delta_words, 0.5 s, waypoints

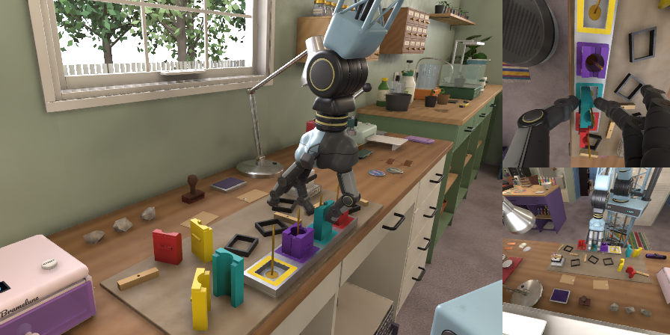R 149 317 678, -1 100 8, -79 -6 61, 26, tips 0 -25 176, 30 102 173, 0 24 178, -30 111 168. Camera 415, 0 32 95, 100 -1 0

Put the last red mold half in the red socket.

R up 16 open 1t500499500i500522484m500500500r500511492
